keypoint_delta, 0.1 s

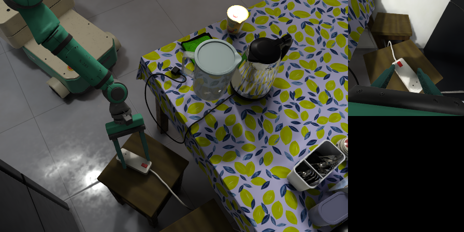R -113 1115 355, 23 74 -64, -94 0 -33, 78. Camera 1622, 2 90 43, 100 -2 0

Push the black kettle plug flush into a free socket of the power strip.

R507503502487500489492500505
